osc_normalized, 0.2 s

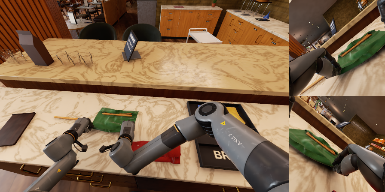R 441 132 37, 38 1 -93, 93 2 38, 0, tips 16 39 124, 24 51 125, 6 51 125, -13 48 121. L 437 350 37, 39 1 -92, -92 -1 -39, 0, tips 15 -43 123, 24 -49 125, 6 -49 125, -13 -48 121. Base. Head 6 46. Camera 130 8 644, 69 7 -72, 10 -100 0

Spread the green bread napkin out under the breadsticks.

[-0.007, 0.000, -0.017, 0.001, -0.007, -0.001, 1.00, 0.000, 0.000, 0.000, 0.000, 0.000, 0.000, 0.000, 0.000, 0.000, 0.000, 0.000, 0.000, -0.009, 0.000, -0.021, -0.001, -0.011, 0.000, 1.00, 0.000, 0.000, 0.000, 0.000, 0.000, 0.000, 0.000, 0.000, 0.000, 0.000, 0.000, 0.000, 0.000, 0.000, 0.000, 0.000, 0.000]
